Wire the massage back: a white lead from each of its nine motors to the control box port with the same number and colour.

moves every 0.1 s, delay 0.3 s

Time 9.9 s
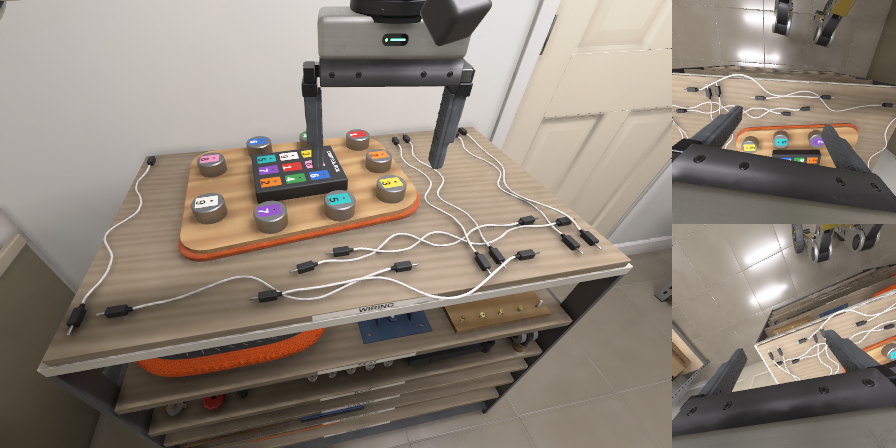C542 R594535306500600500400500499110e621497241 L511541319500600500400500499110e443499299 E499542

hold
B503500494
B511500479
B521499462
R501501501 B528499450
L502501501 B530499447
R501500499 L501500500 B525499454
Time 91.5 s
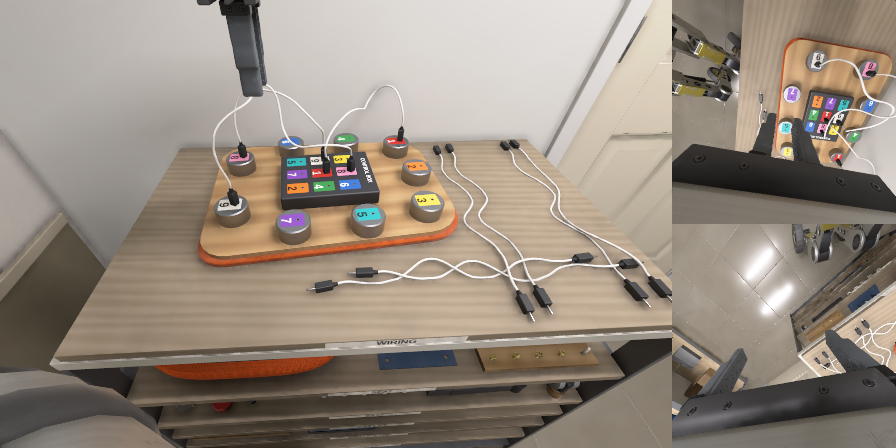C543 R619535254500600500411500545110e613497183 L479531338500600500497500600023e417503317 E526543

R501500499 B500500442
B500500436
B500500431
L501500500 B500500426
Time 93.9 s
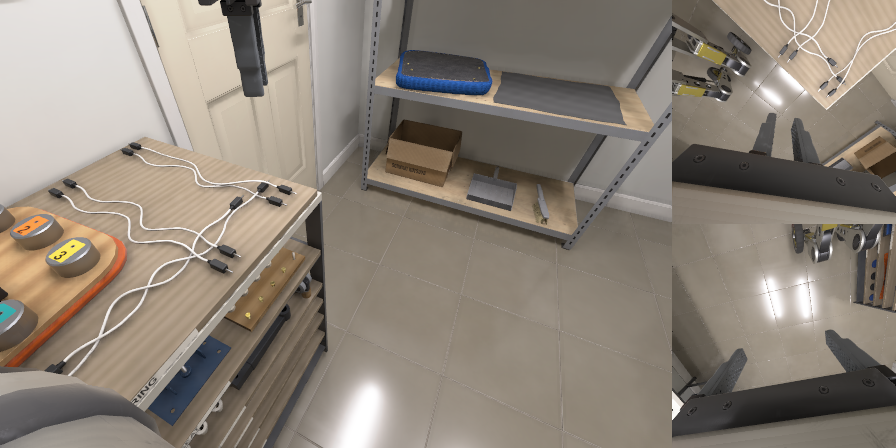C543 R619535254500600500411500545110e613497184 L479531338500600500497500600023e416503316 E526543

B535500500
L500500501 B543500500
B550500500
B556500500
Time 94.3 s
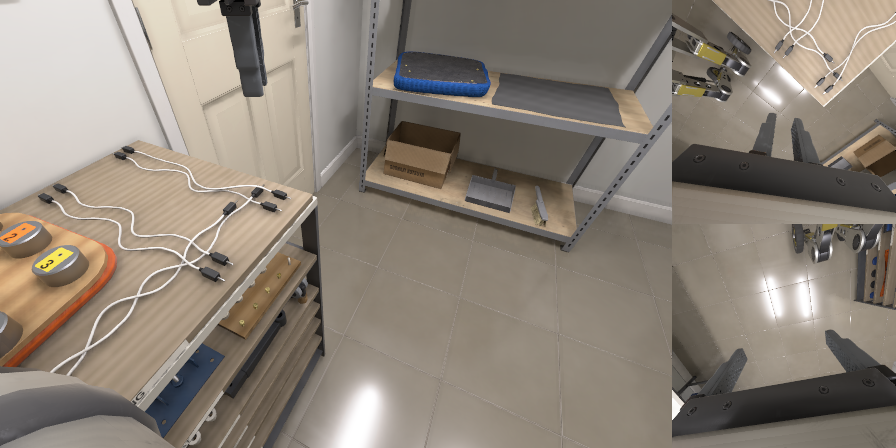C543 R619535254500600500411500545110e614497186 L479531338500600500497500600023e417503319 E526543

B561500500
B564500500
B567500500
B568500500
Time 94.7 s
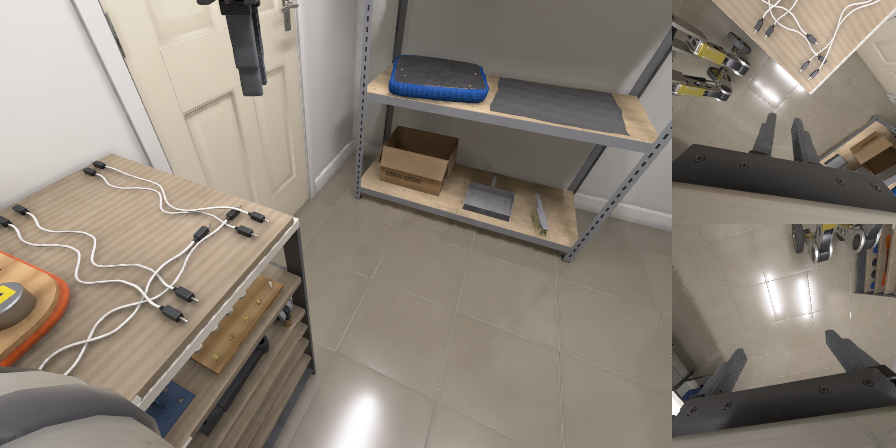C543 R619535254500600500411500545110e615497187 L479531338500600500497500600023e417503320 E526543

B569500499
B567500499
B564500500
B560500500
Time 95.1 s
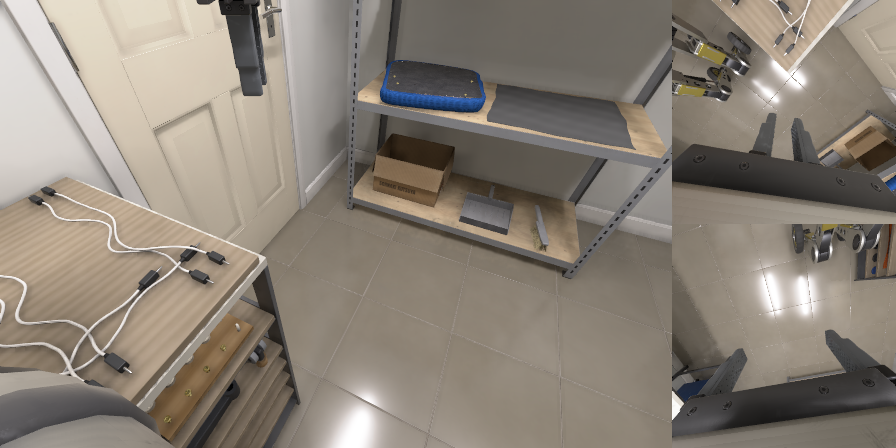C543 R619535254500600500411500545110e615497187 L479531338500600500497500600023e417503320 E526543

B555500500
R500500500 B548500500
B541500500
B533500500
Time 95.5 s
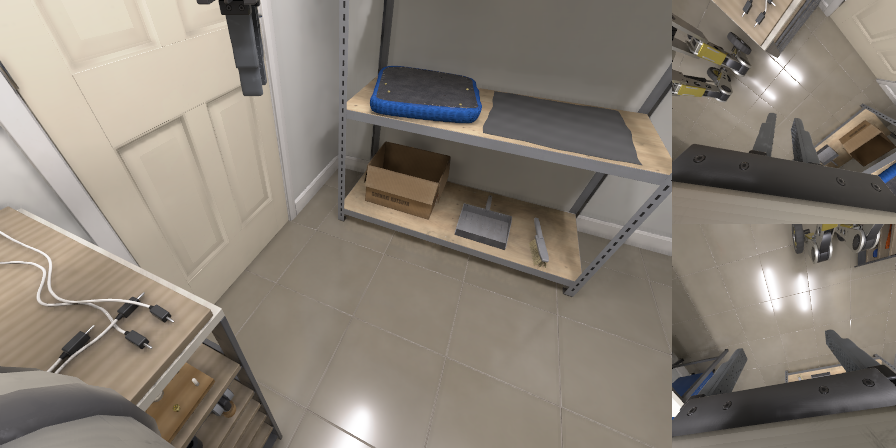C543 R619535254500600500411500545110e614497186 L479531338500600500497500600023e417503319 E526544

B524500500
B515500500
hold
B501500505
